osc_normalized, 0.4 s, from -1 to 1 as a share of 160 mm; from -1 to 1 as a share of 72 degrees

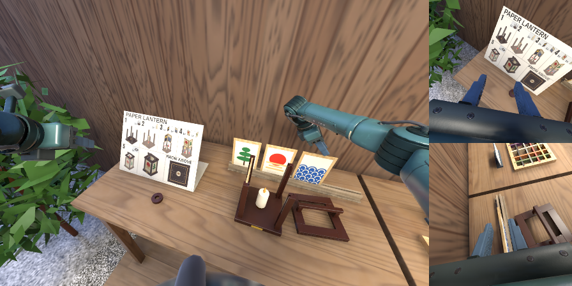R 531 -478 224, -30 -62 -72, -90 43 0, 29. L 482 311 354, 70 1 -71, 0 -100 0, 52. Base. Camera 115 -10 608, 79 -9 -60, -11 -99 0

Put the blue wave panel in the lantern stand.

[0.021, 0.020, -0.149, -0.008, -0.013, -0.008, 0.67, 0.000, 0.000, 0.000, 0.000, 0.000, 0.000, 0.05, 0.000, 0.000, 0.000]
